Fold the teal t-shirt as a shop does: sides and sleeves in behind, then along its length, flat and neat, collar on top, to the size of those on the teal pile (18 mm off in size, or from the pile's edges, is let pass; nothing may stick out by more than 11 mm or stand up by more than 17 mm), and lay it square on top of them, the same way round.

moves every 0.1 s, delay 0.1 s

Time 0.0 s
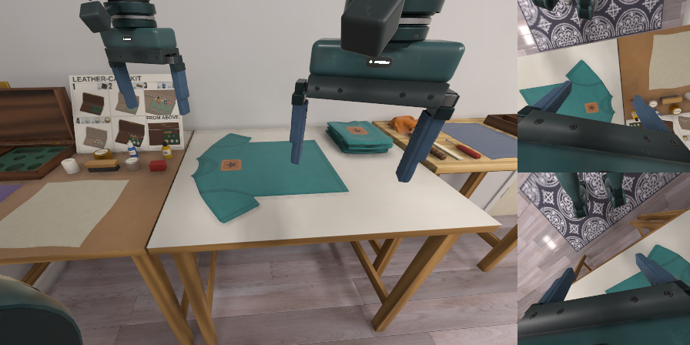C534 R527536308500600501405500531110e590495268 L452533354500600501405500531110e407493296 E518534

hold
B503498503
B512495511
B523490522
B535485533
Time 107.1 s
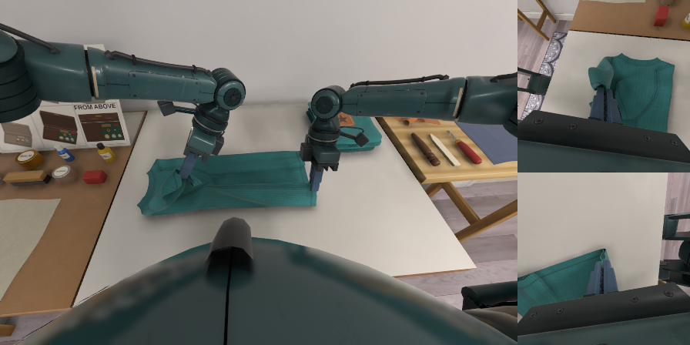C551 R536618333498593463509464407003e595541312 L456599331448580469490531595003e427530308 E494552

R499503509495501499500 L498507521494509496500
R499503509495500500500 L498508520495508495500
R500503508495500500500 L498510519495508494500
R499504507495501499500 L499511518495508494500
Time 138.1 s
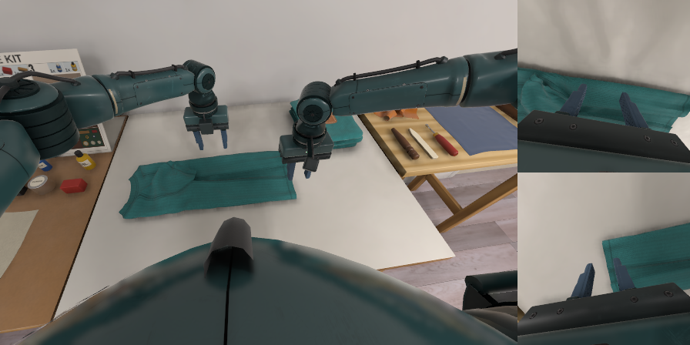C551 R524614339500600500401500484035e589532315 L466617369500600500600500510060e428545308 E494552

R471500501500496500500 B500488479
R470500501500495500500 B500488478
R469500500500495501500 B500487477
R469500499500495501500 B500487476
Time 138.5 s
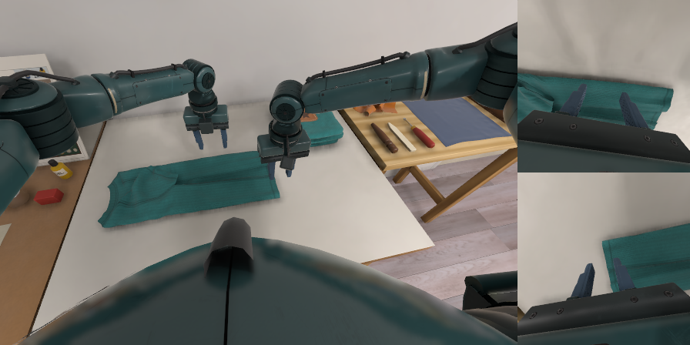C551 R511614340500600500403500477035e578533319 L466616369500600500600500510060e428545308 E494552

R470501499500495500500 B500487477
R470500499500496500500e472500505 B500487477
R470500498500496500500 B501488478
R472500498500496500500 B501488479
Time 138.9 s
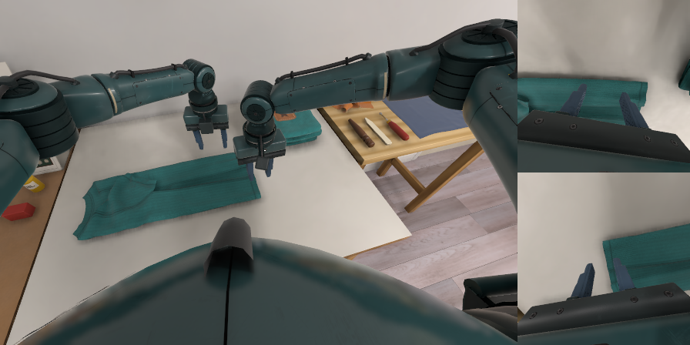C551 R497614339500600500405500470035e566534321 L466616369500600500600500510060e428545309 E494552

R474500498500496500500 B500489481
R477500497500496500500 B500490482
R479500497500497500500 B500491483
R481500498500498501500 B500492485
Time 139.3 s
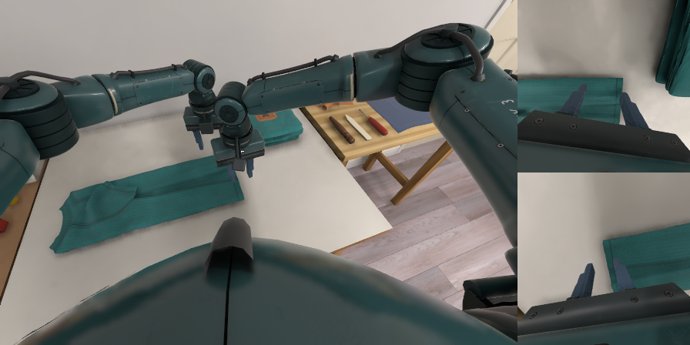C551 R486614338500600500407500464035e556536322 L466616369500600500600500510060e427545308 E494552

R484500498500498501500 B500493488
R487500498501498500500 B500494491
R490500498501498500500 B500496493
R494500499500499500500 B500498495
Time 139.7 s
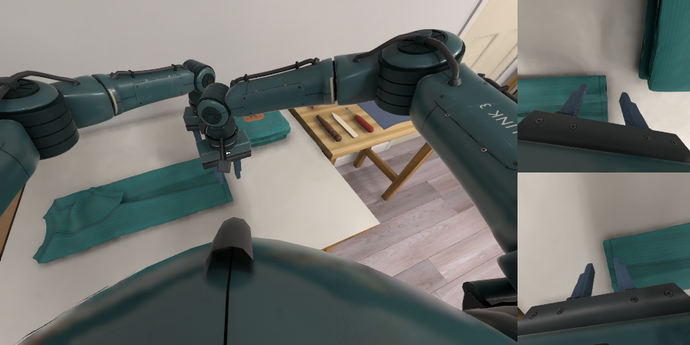C551 R480614337500600500408500462035e550537321 L466616369500600500600500510060e427545308 E494552

R497500500
hold
hold
hold
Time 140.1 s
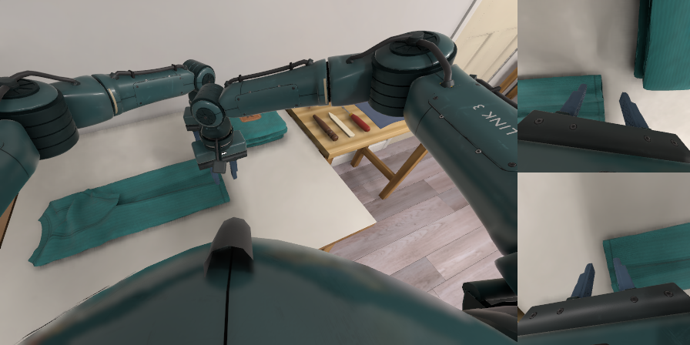C551 R479614337500600500408500461035e549537321 L466616369500600500600500510060e426545308 E494552

hold
R500503499499500501500 L499502499500497501496
R499505499499500503500 L499504498499495503489
R499507498499500504500 L499506498499493505500
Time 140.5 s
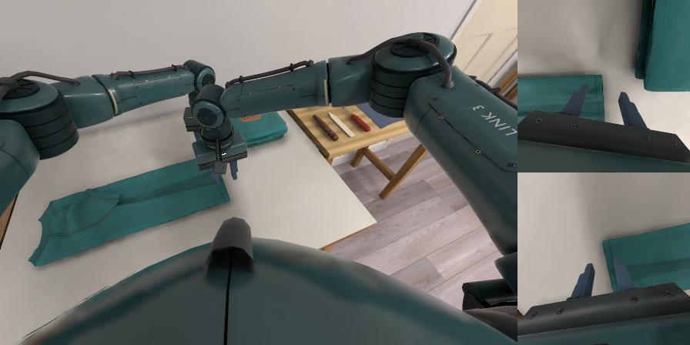C551 R479615337499600499408499461035e549537321 L466617369499600500599501512052e426545308 E494552

R499509498498500505497 L499507498499491505493
R499510498498500505497 L498508497499490505500
R499510498498500505500 L498508497499490506494
R498509497498500505500 L499507497499491506500
